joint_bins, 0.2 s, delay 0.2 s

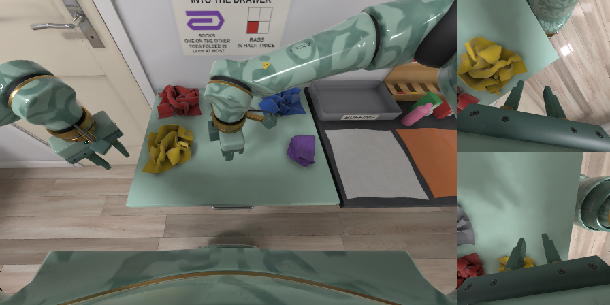R joints 110 12 -110 109 -112 81 -28, 408 3 866, 2 3 -100, -98 -18 -2, 33. L joints 93 72 -92 133 -129 102 -109, 376 291 877, -1 -1 -100, -67 74 0, 40. Torso joints 254. Base. Head 0 60. Camera 168 0 1271, 50 0 -87, 0 -100 0

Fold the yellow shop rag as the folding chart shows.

120 110 131 104 130 129 138 77 126 132 125 125 127 123 116 87 128 128 128 128 128 128
